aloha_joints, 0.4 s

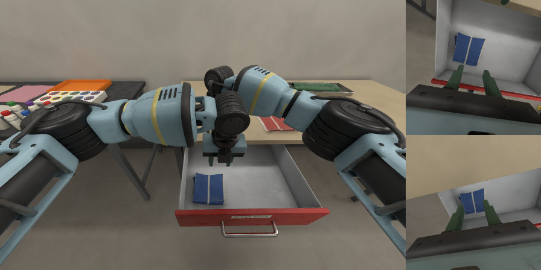R joints 119 8 -87 58 -88 96 50, 607 -48 924, -8 1 -100, 1 -100 -1, 44. L joints 119 5 -88 93 84 -93 88, 467 -54 923, 12 1 -99, 0 -100 -1, 44. Torso joints 381. Base. Head 0 43. Camera 206 0 1289, 73 0 -68, 0 -100 0
[2.082, 0.084, -1.528, 1.626, 1.459, -1.616, 1.531, 0.40, 2.081, 0.131, -1.513, 1.004, -1.531, 1.667, 0.868, 0.40, 0.381, 0.000, 0.000, 0.000, -0.001, 0.752]

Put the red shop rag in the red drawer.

[2.082, 0.082, -1.529, 1.622, 1.459, -1.617, 1.530, 0.40, 2.080, 0.133, -1.513, 1.005, -1.531, 1.666, 0.868, 0.40, 0.381, 0.010, -0.016, 0.000, -0.001, 0.755]
